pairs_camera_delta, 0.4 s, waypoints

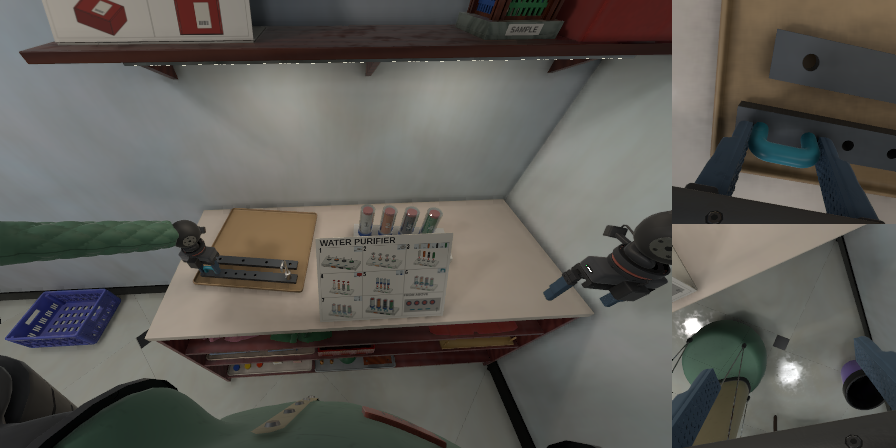R 541 163 529, 0 68 73, 99 9 -8, 110. L -476 173 898, 0 68 73, 99 9 -7, 52. Base. Head 7 47. Camera 816, 0 -68 -74

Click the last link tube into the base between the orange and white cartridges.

R: position x=+0 y=+0 z=+0 rotation rx=-0.1 ry=-0.1 rz=+0.1 | L: position x=+1 y=-13 z=-14 rotation rx=+0.1 ry=+0.0 rz=+0.0 grip=-12 | base forward=+0 left=+0 turn_left=+0.0
